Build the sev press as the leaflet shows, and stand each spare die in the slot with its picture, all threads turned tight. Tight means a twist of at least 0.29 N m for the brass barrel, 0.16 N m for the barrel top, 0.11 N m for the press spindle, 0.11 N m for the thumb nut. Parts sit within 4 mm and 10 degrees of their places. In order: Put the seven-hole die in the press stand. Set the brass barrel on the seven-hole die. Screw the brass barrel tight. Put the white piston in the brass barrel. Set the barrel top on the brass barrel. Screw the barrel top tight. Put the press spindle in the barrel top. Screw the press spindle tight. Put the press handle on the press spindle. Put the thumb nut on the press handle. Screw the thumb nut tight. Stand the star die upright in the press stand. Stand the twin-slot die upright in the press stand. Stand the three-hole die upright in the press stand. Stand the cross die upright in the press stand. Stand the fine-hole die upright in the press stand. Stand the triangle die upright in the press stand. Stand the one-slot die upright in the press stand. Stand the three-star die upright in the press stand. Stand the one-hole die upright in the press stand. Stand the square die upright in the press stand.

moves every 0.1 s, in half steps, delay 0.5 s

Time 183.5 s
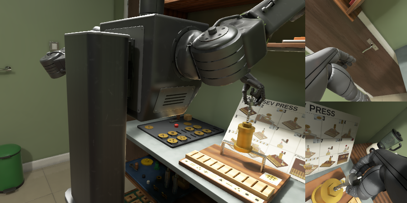C514 R600542447501600502593500462020t512521605i520554606m505555605r491536547l482535543e589460390 L453515551516594530457534417081t513510603i518411604m503410605r489410602l476412586e399518464

R500498498500408500500t500498500i500501500m500502500
R498498498498372500500t500498500i500502500
R496500496498356500500t500498500i500503500m500502500e575534378
R496500496500350500500t499496500i500506500m500505500r500499503l500500502e589570361
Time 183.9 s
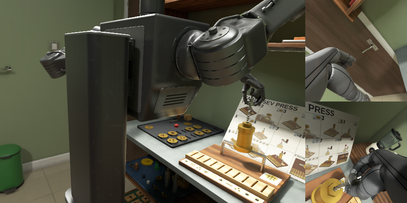C514 R600542446501600502592500462021t514521605i520554605m505555605r491536547l482535543e588459391 L453515551516594530457534417081t513510603i518411604m503410605r489410602l476412586e399518464

R498500496500350500500t499498500l500499502e581584360
R500498496502352500500m500504500r500499506l500498505e556574376
R500498496502356500500t500501500r500499504l500499503e537564400
R500496496504364500500m500501500r500500503
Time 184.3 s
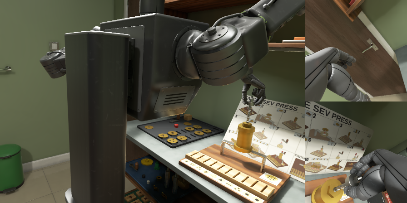C514 R600542447500600502600500501026t514518605i520556606m505557606r491536547l482535543e590456384 L453515551516594530457534417081t513510603i518411604m503410605r489410602l476412586e399518464

R500496498504372500500r500500502l501500501e527580449
R500496500506374499500l501500501e532616473
R502498498504366500500r500500502l500500501
R502500496504380502500l500500501
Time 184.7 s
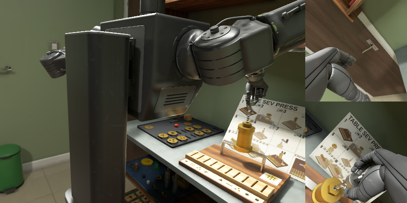C514 R599543447498600499565502576033t513515605i520561606m505562606r491535550l482534545e603467362 L453514551516594530457534417081t513510603i518411604m503410605r489410602l476412586e399518464

R500498496504418504500l500500501
Rr500499501
R496498496502486502500l501500501
R498498496
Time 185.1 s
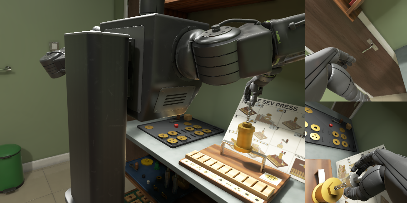C514 R599542447501600498494502600033t513516605i520562606m505563606r492534554l482533548e608479353 L453515551516594530457534417081t513510603i518411604m503410605r489410602l476412586e399518464

hold
hold
hold
hold
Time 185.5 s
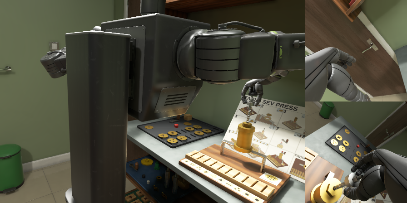C514 R599542447500600500444500583033t513516605i520562606m505563606r492534555l482533549e610492355 L453515551516594530457534417081t513510603i518411604m503410605r489410602l476412586e399518464

hold
R500500496
hold
R502500496
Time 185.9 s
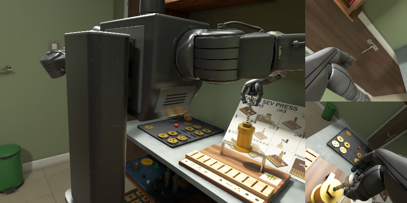C514 R599542447500600500443500582033t513516605i520562606m505563606r492533556l482533550e610492355 L453515551516594530457534417081t513510603i518411604m503410605r489410602l476412586e399518464

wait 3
Rt500506500i500494500m500494500
hold
Rt500506500i500494500m500494500
Rt500501500i500494500m500494500
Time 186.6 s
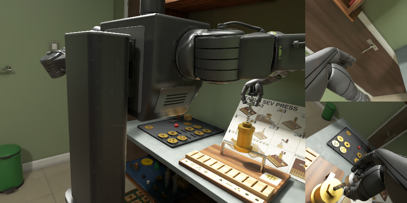C514 R599542447500600500443500582033t513516605i520562606m505563606r492533556l482533550e610492355 L453515551516594530457534417081t513510603i518411604m503410605r489410602l476412586e399518464

Ri500498499m500496499
Rt500507498i499496499m500497498r500500499
Rt501514496i499495498m500495497r500500497l500500498
Rt501519495i499493498m500494497
R500498496500520500500t501517495m500493497
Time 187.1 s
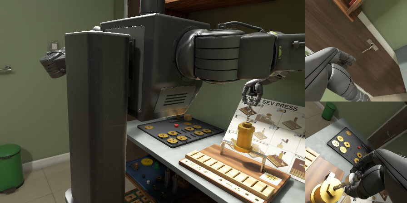C514 R599542447500600500443500582024t513520605i520557606m505557606r492533556l482533550e610492355 L453515551516594530457534417081t513510603i518411604m503410605r489410602l476412586e399518464

R500500498500564498500i499492498r500500498l501500498
R500500498500602498500r500500498
R500502498502624498500r500500498l500500498
R500502496502630500500e492454497
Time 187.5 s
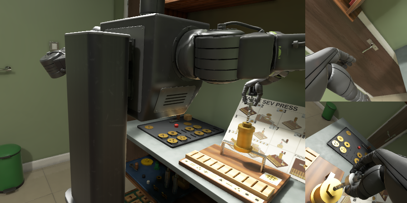C514 R599542447500600500443500582022t513521605i520555606m505556605r492533555l482533549e610492355 L453515551516594530457534417081t513510603i518411604m503410605r489410602l476412586e399518464

R500502498504636502500r500500498l500500498
R502502500504642500500
R502502500504648500500e490472585
R500502500502650498500t503515496m499491497r500501498l500501499e471436617
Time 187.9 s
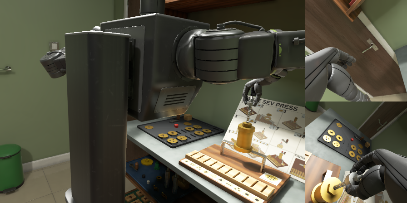C514 R600543447501600499468502595021t513522604i521555606m506556605r492533552l483533547e610488352 L453515551516594530457534417081t513510603i518411604m503410605r489410602l476412586e399518464

R500502498500650498500e440394644
R502502498498650496500e407376658
R504500496498650496500e388390655
R503500494498644496500e391426639
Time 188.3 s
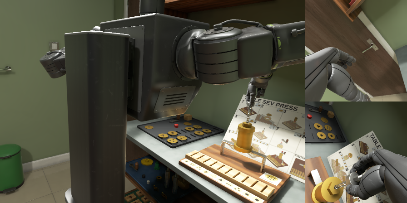C514 R599543447499600498542502591021t512522604i521555606m506556605r492533550l482533545e609482354 L453515551516594530457534417081t513510603i518411604m503410605r489410602l476412586e399517464

R501498494500604496500t503516496m500493498r500501499l500501499
R502498496500558498500
hold
hold
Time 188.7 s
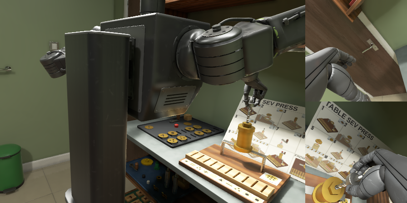C514 R599544447498600500596502529020t512522604i520555605m505556605r492534548l482534544e601468375 L453514551516594530457534417081t513510603i518411604m503410605r489410602l476412586e399517464

hold
Rt503517495r499501499
Rt502509498i499497499m500497499r500501500
R500498496498502500500t500499500i500499500m500499500r500499500e493496507
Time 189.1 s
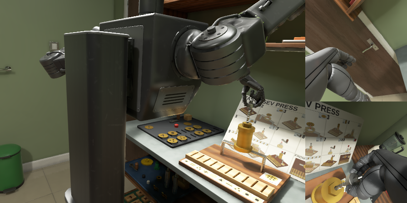C514 R600544447500600500594500465021t512521605i520554605m505556605r492535548l482535543e588459391 L453515551516594530457534416081t513510603i518411604m503410605r489410602l476412586e399517464

R500498496498476500500i500501500m500501500r500499500e497490492
R498498498500430500500t500499500i500502500m500502500
R498500498500388500500t500499500i500503500m500503500e541494422
R496500496500362502500t500498500i500503500m500503500e568520391
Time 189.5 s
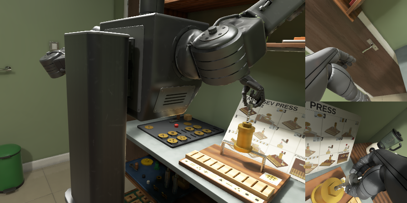C514 R600544447500600501593500463021t513521605i520554605m505555605r492535547l482535543e587459392 L453515551516594530457534417081t513510603i518411604m503410605r489410602l476412586e399517464

R495500494500354502500t500496500i500506500m500505500r500500503l500499503e589558365
R495498494500352500500t500498500e588580355
R498498496502352500500t500500499r500499506l501498505
R498498496502352500500l500500503e547568381
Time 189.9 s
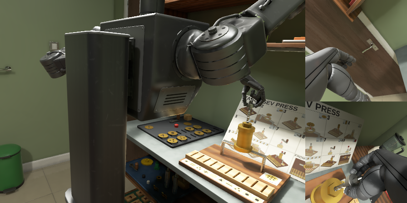C514 R600544447500600500597500475025t513518605i520555605m505556605r492535547l482535543e587458390 L453515551516594530457534417081t513510603i518411604m503410605r489410602l476412586e399518464

R498498496502356500500t500501500r500500504l500500502
R500498498504368500500r500500502l500500501e524558437
R502496500506376501500l500500501e528592455
R504496500504376502500r500500501e530622477
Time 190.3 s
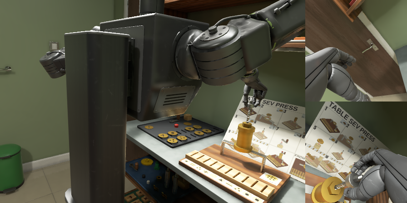C514 R599544447499600499585501552033t513515605i520561605m505561605r492534549l482534545e600464371 L453514551516594530457534417081t513510603i518411604m503410605r489410602l476412586e399518464

R504498496504372504500l500500501
R502498496504398504500l501499501
R498496496504438504500l501499501
hold
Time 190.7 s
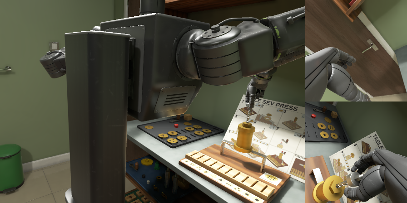C514 R599545446500600497520503598033t513516605i520562605m505562605r492534554l482534548e606473355 L453515551516594530457534417081t513510603i518411604m503410605r489410602l476412586e399517464

hold
hold
hold
Rt500505500i500495500m500495500
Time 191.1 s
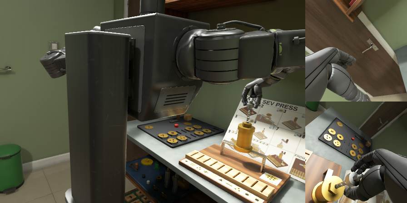C514 R600544446501600499454501589033t513516605i520562605m505562605r492534555l482533549e610491354 L453515551516594530457534417081t513510603i518411604m503410605r489410602l476412586e399517464

Rt500506500i500494500
Rt500506500i500494500m500495500
Rt500505500i500494500m500494500
Rt500501500i500498500m500499500
